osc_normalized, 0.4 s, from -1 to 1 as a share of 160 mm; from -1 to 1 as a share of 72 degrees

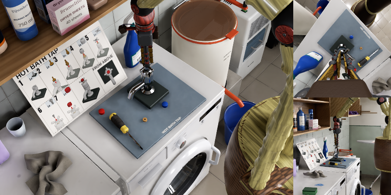R 612 165 215, -1 0 -100, -85 52 1, 9. Camera -269 647 1296, 54 -28 -79, -52 -85 -5

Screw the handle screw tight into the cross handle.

[-0.012, 0.009, 0.000, 0.000, -0.002, -0.335, 1.00]
